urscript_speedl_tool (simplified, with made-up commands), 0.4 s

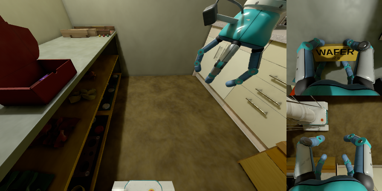R 186 131 221, -18 98 -3, 69 15 71, 66, tips 0 -40 123, 39 0 123, 0 40 123, -40 0 123. L -762 257 -28, 0 100 -1, 39 1 92, 70, tips 0 43 123, 40 0 122, 0 -41 123, -38 0 122. Base. Head 0 43. Camera 269, 0 68 73, 100 0 0

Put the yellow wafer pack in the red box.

right: speedl(in_tool([0.000, 0.000, 0.000, 0.00, 0.00, 0.00]), a=5)
right: rq_move(121)
right: set_thumb([0.000, 0.000, 0.000])
right: set_index([0.000, 0.000, 0.000])
right: set_middle([0.000, 0.000, 0.000])
right: set_ring([0.000, 0.000, 0.000])
left: speedl(in_tool([-0.014, -0.009, -0.038, 0.00, 0.00, 0.04]), a=5)
left: rq_move(145)
left: set_thumb([0.000, 0.000, 0.000])
left: set_index([0.000, 0.000, 0.000])
left: set_middle([0.000, 0.000, 0.000])
left: set_ring([0.000, 0.000, 0.000])
set_base([0.000, 0.000, 0.000])
set_head([0.00, 0.00])
